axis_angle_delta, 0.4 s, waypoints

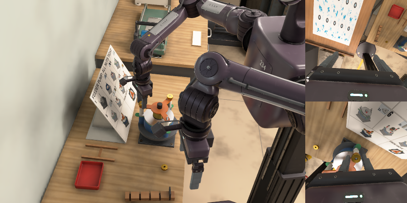R 450 -348 182, -1 0 -100, 31 -95 0, 38. L 415 297 542, 0 0 -100, 0 -100 0, 110. Base. Camera 611 836 1245, -13 -74 -66, -99 14 4

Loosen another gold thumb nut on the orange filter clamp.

right position: 0.1 0.0 0.0; rotation: 0.00 0.00 -1.00 50.5
left position: 0.0 0.0 0.0; rotation: -0.91 0.40 -0.08 0.1
base: 0.0 0.0 0.0
